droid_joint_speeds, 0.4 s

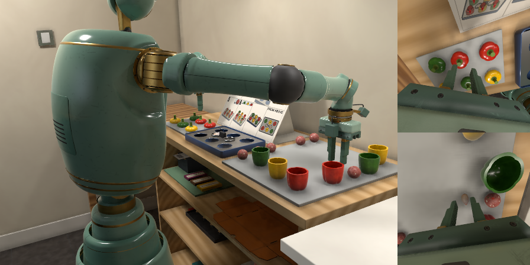R joints 90 64 -90 78 117 -95 44, 529 -465 846, -1 1 -100, -3 -100 -1, 31. L joints 90 47 -82 86 118 -110 36, 560 293 890, -1 1 -100, -62 -78 0, 31. Torso joints 263. Base. Camera -380 -1092 1244, 53 80 -27, 82 -57 -6

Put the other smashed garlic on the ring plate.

[-0.01, 0.00, 0.00, -0.03, 0.00, 0.01, -0.03, 0.72, 0.00, 0.00, 0.00, 0.00, 0.00, 0.00, 0.00, 0.72, 0.000, 0.000, 0.000, 0.000]
